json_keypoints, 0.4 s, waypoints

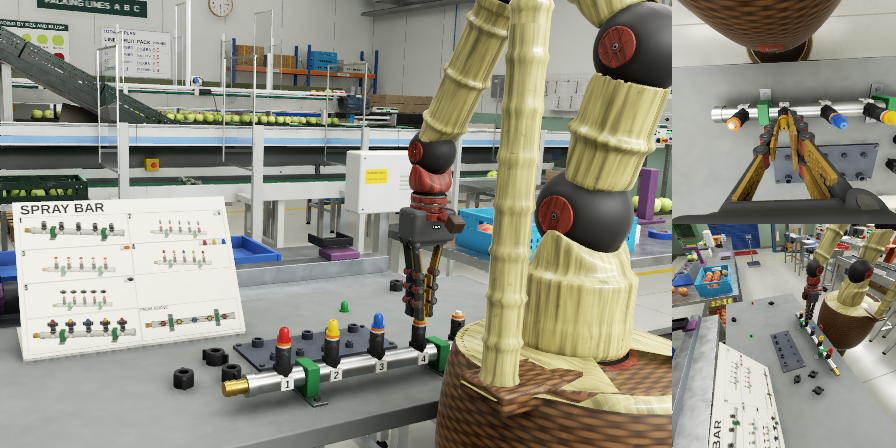R 342 26 976, 1 0 -100, 1 100 0, 15. Base. Camera -601 763 1337, 85 -50 -18, -50 -87 4
{"arm": {"points": [341.7, 25.7, 1096.4, 342.2, 8.1, 976.4, 342.4, 43.0, 976.3]}, "base": [0.0, 0.0, 0.000]}

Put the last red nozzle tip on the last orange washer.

{"arm": {"points": [341.6, 26.0, 1093.9, 341.5, 3.5, 973.9, 341.8, 48.6, 973.9]}, "base": [0.2, 0.1, 0.000]}
